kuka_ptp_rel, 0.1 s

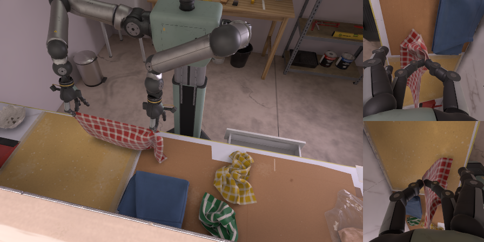R joints 1 105 -10 120 -62 0 -58, 443 -480 1123, 27 -1 -96, -96 1 -27, 0, tips 0 -8 145, 23 77 145, 0 7 148, -23 84 143. L joints 119 -4 -115 109 -60 6 21, 452 -68 1125, 24 0 -97, 97 -1 24, 0, tips 0 11 143, 23 -78 145, 0 -2 146, -23 -78 145. Torso joints 894. Base. Camera 1030 170 1979, -60 -12 -79, -20 98 1

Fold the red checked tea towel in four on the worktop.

R: PTP_REL {A1 -6.42, A2 1.82, A3 3.84, A4 -1.70, A5 2.39, A6 0.93, A7 0.31}
R: GRIP(0.2)
L: PTP_REL {A1 -0.99, A2 -0.14, A3 -1.00, A4 -1.70, A5 0.67, A6 0.19, A7 -1.72}
